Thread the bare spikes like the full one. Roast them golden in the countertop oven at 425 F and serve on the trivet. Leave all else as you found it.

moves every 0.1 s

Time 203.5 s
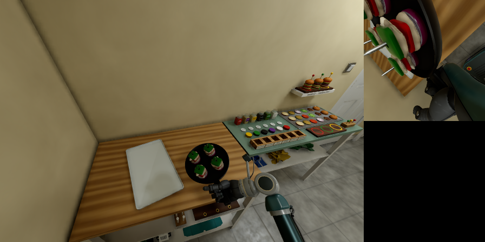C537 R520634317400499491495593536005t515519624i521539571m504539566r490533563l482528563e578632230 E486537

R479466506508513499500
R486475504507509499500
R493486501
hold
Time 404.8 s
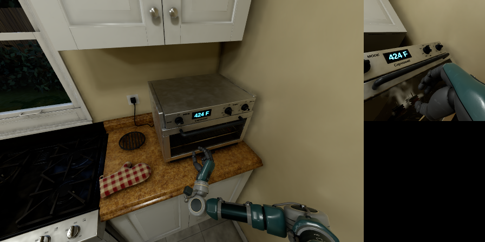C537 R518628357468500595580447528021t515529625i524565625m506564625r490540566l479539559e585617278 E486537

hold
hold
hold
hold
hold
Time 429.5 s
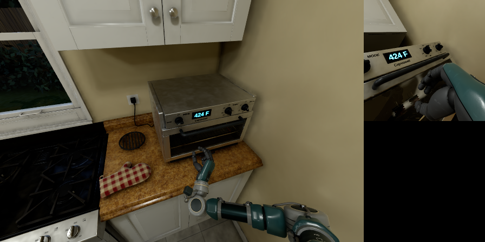C537 R518628357468500595580447528021t515529625i524565625m506564625r490540566l479539559e585617278 E486537

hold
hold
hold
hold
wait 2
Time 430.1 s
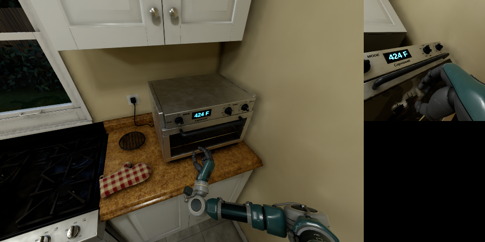C537 R518628357468500595580447528021t515529625i524565625m506564625r490540566l479539559e585617278 E486537

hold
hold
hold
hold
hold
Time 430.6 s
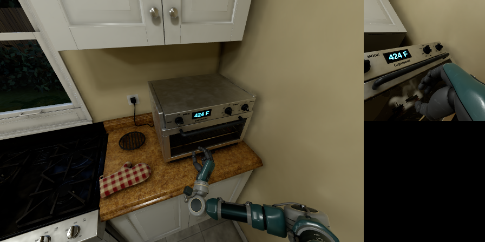C537 R518628357468500595580447528021t515529625i524565625m506564625r490540566l479539559e585617278 E486537

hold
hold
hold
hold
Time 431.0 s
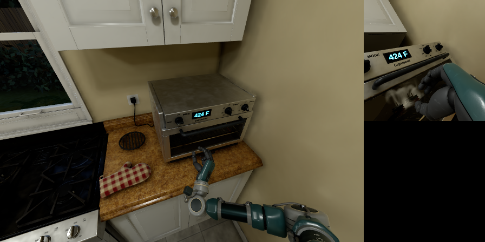C537 R518628357468500595580447528021t515529625i524565625m506564625r490540566l479539559e585617278 E486537

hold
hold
R497494498502500495500
R494487496504500490500
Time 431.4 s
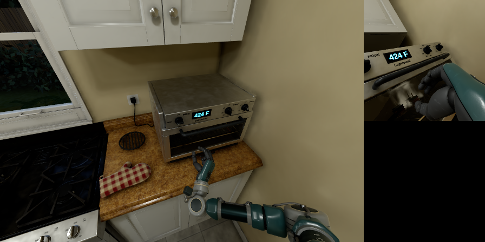C537 R518627356468500595579445527021t515529625i524565625m506564625r490540566l479539559e585617279 E486537

R492481495505500486500
R491478494506500484500e506489508
R490476494507500482500
R490475494507500481500
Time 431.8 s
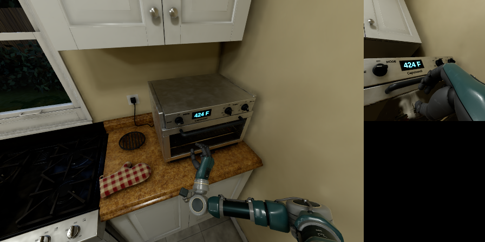C537 R515618355468500595565427522021t515529625i524565625m506564625r490540566l479539559e587613281 E486537

R490476493507500481500
R490476493507500482500
R489476493507499482500
R490476494507499482500
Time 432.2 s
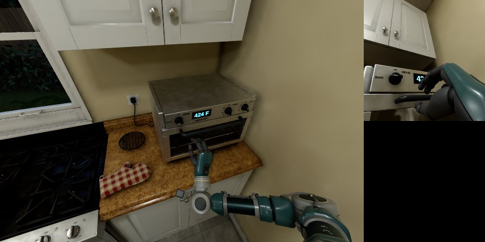C537 R511609353468500595543411515021t515529625i524565625m506564625r490540566l479539559e590608283 E486537

R490476496507499482500
R489477499507500481500
R486478507507500481500e505483511
R484479516506500482500
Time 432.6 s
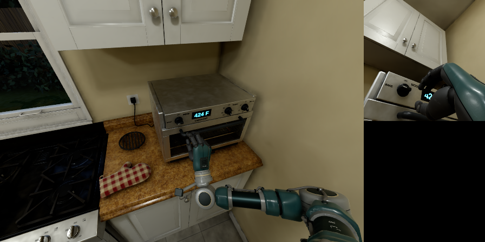C537 R507601352468500595521403507021t515529625i524565625m506564625r490540566l479539559e593602285 E486537

R485482522505500485500
R487486521504499488500
R489491518503499493500
R491496516
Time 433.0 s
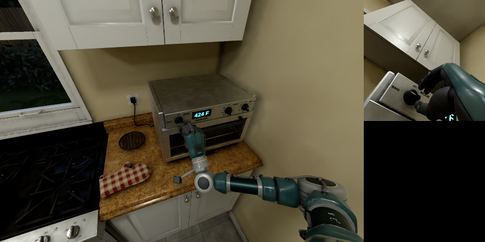C537 R502594361468500595501400501021t515529625i524565625m506564625r490540566l479539559e592598290 E486537

R492499516
R493500515
R496499509
hold
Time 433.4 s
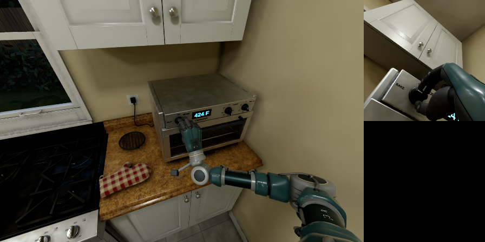C537 R499593368468500595501400500021t515529625i524565625m506564624r490540566l479539559e589599293 E486537

R499500501500500499500m500501502
Rm500502502
Rt505507500i497500500m498500501
Rt507525493i498493500
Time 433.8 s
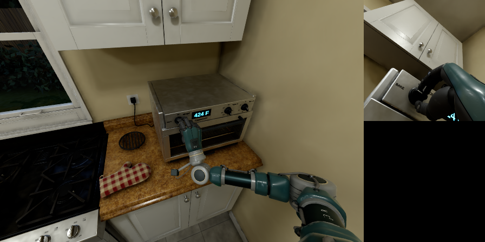C537 R499593368468500595500400499019t516530625i523565625m506563624r490540566l479539559e588599293 E486537

R499500501t507526492i498486495m499487494
Rt505526490i500486495m500487493
Rt505529485i499485495m500487493
Rt505531483m500487493
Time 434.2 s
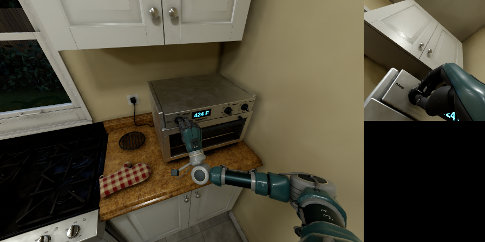C537 R499593368467500595500400500008t521540623i523565626m504559623r490540566l479539559e589599293 E486537

Rt506530483
Rt507529483
hold
Rt507529484m501487493
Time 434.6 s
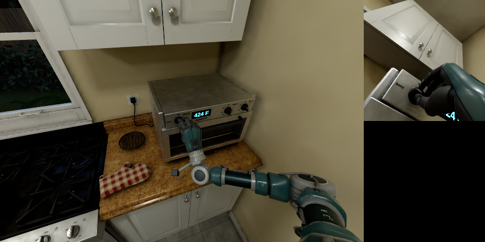C537 R499593368467499595500400499007t522540623i522565626m503559623r490540566l479539559e588599293 E486537

hold
hold
hold
R497499501497500505500
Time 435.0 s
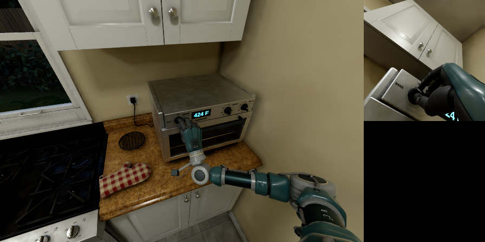C537 R499593368468499595500400499006t524540623i522565626m502557622r490540566l479539559e588599293 E486537

R497499502495500511500
R496499502493500518500e489510503
R496499502491501523500e485513503
R496499502489501527500e483516501
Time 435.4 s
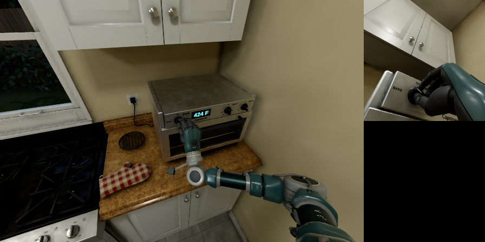C537 R499593368467499595517402505006t524540623i522565626m502556622r490540566l479539559e584603294 E486537

R497498502488500529500e482517500
R497498502489500530500
R497498503489500530500
R497497503489500530500
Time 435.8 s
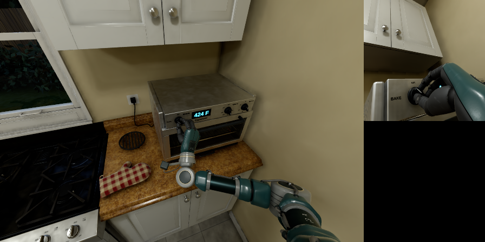C537 R499594368468499595554418518006t524540623i522565626m502556622r490540566l479539559e577611293 E486537

R498497503488500530500e481513499
R498497503488500531500
R499497503489500531500
R499496504489500530500e482511499
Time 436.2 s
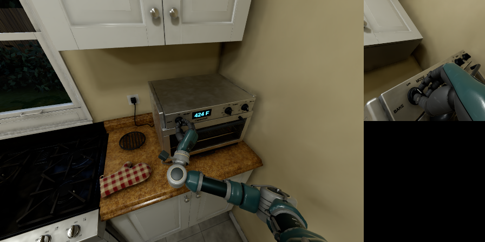C537 R499594368468500595582450528006t524540623i522564626m502556622r490540566l479539559e569618292 E486537

R499496504489500530500e483509500
R500496504489500530500e482509499
R500496504488500529500e482509498
R500496504486500527500e482508499
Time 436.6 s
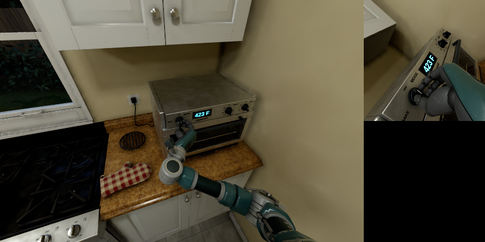C537 R499594368468500595594491532007t522539623i523564626m502557622r490540566l479539559e562622291 E486537

R501496504485501523500e478510497
R501497504488501517500e478511495
R501497505492501512500t510531484i498487496e482509495
R501498505496501507500t512531483m503484492e489505497
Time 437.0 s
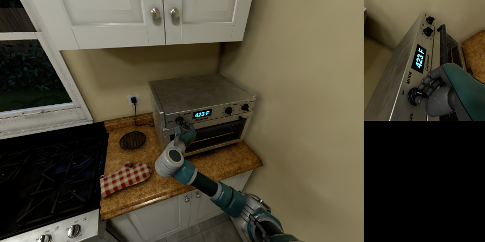C537 R498594368468508594592524530009t519538623i523563626m501561623r490540566l479539559e555626289 E486537

Rt514531483
Rt515531483
Rt514530483m502489493
Rt508524489i498489497m501492496
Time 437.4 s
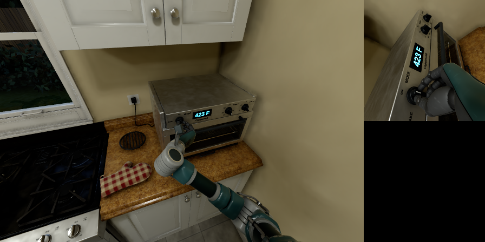C537 R498595368468508594592527529007t522538623i523564626m502556622r490540566l479539559e554627288 E486537

R503496506503500497500t504508497i499496499m500498499
R503496506506500493500t499499500i500501500m500502501
R503497506508499490500t500499500m500503501
R503497505509500488500t500498500i501503500m500504501
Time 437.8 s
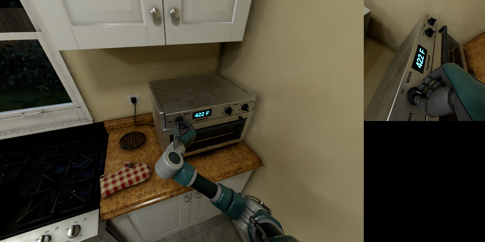C537 R498594368467505594593517531009t521537623i522564626m501556622r490540566l479539559e556627288 E486537

R502497505509500488500t500498500i500504500m500504501
R501497504508500489500t499493500i500507500m500509501
R501499500t498489501i500505500m502511502
R501500495t497488501i501502500m503509502
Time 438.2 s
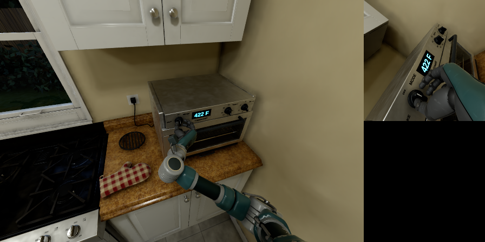C537 R499594368467500595595501533020t519532623i523569626m501563623r490540566l479539559e560625288 E486537

R503500488t496490501m503504502
R505499481t497498500m503500501e510500495
R509498479t499502500
R511498480499500502500
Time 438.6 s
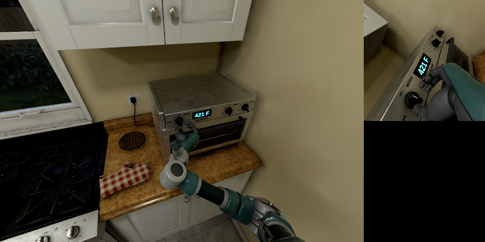C537 R501594362467500595595501533033t515522624i524570626m505569625r490540566l479539559e563626285 E486537

R516499477497501504500t500502500m501500500
R520498473497501505500
R517498476497500504500
R512498483
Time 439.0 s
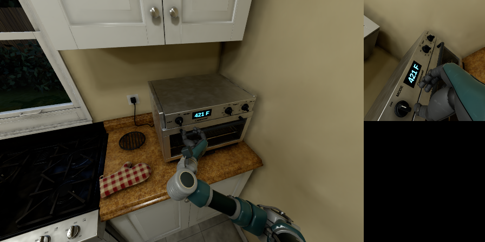C537 R508593353468502595594507532031t515524624i524570626m506569625r490540566l479539559e569627279 E486537

R505499492499500501500
hold
hold
hold
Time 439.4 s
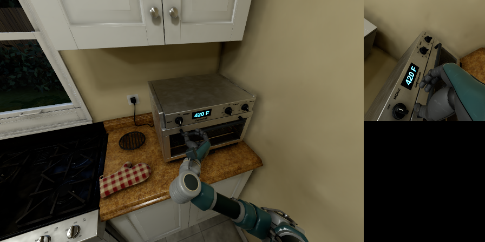C537 R510593351468503595594509532031t515524624i524570626m506569625r490540566l479539559e570627278 E486537

hold
R500499499501500501500
R501498501503500502500
R502496503505499504500
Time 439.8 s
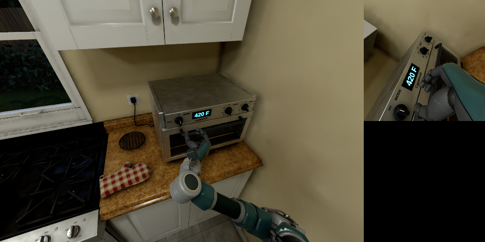C537 R510593352468501595594509532031t515524624i524570626m506569625r490540566l479539559e571627278 E486537

R504495506507498506500
R506493508509497508500e511498492
R508492509511495510500e512499489
R509491510512494511500e514499487
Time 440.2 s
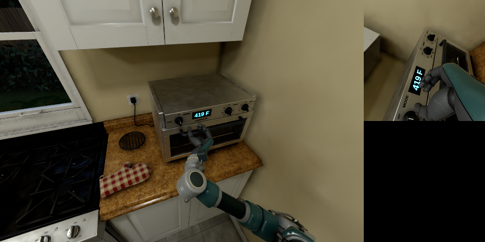C537 R513589356463483591591516539031t515524624i524570626m506569625r490540566l479539559e575626275 E486537

R510491511513492512500e517497486
R511490511514489513500e519496484
R511491510513487514500e520495483
R512493509512485514500e521494482
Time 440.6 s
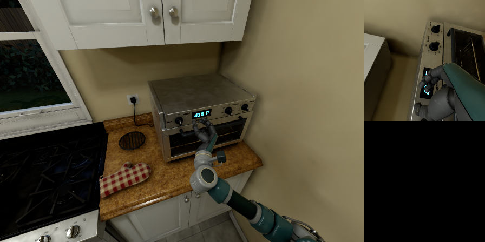C537 R517585360455459580579523557031t515524624i524570626m506569625r490540566l479539559e581625269 E486537

R512495508510482513500e522492481
R511499506508479512500e524490480
R511501504504477512500e524488481
R511505503500476512500e523487481
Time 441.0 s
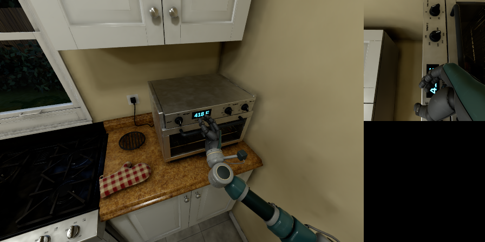C537 R522584363443444560554529579031t515524624i524570626m506569625r490540566l479539559e590621261 E486537

R511509502496475510500
R510514501492475509500
R511518499488475508500
R512521498483477507500e519483485
